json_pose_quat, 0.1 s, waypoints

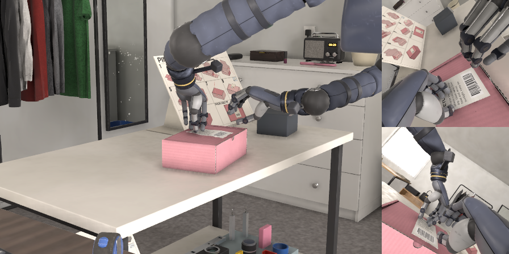R 471 0 131, 71 22 -66, 64 20 75, 19, tips 15 30 123, 21 64 125, 4 64 124, -13 65 122, -27 65 109. L 565 53 94, -9 7 -99, -37 92 10, 23, tips 15 -29 124, 21 -69 126, 4 -66 125, -13 -65 122, -28 -66 110. Base. Camera -441 1197 413, 66 -73 -21, -74 -67 0
{"right": {"position": [0.471, 0.000, 0.131], "rotation": [0.242, 0.541, 0.735, 0.330], "gripper": 0.019, "thumb": [0.015, 0.030, 0.123], "index": [0.021, 0.064, 0.125], "middle": [0.004, 0.064, 0.124], "ring": [-0.013, 0.065, 0.122], "little": [-0.027, 0.065, 0.109]}, "left": {"position": [0.565, 0.053, 0.094], "rotation": [0.039, 0.192, -0.980, -0.042], "gripper": 0.023, "thumb": [0.015, -0.029, 0.124], "index": [0.021, -0.069, 0.126], "middle": [0.004, -0.066, 0.125], "ring": [-0.013, -0.065, 0.122], "little": [-0.028, -0.066, 0.110]}, "base": [0.000, 0.000, 0.000]}

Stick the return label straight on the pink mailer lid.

{"right": {"position": [0.483, -0.046, 0.165], "rotation": [0.244, 0.542, 0.734, 0.328], "gripper": 0.030, "thumb": [0.015, 0.025, 0.125], "index": [0.021, 0.070, 0.126], "middle": [0.004, 0.070, 0.125], "ring": [-0.013, 0.070, 0.122], "little": [-0.027, 0.072, 0.109]}, "left": {"position": [0.563, 0.058, 0.081], "rotation": [0.047, 0.193, -0.978, -0.055], "gripper": 0.030, "index": [0.020, -0.071, 0.127], "middle": [0.003, -0.075, 0.129], "ring": [-0.012, -0.065, 0.122]}}
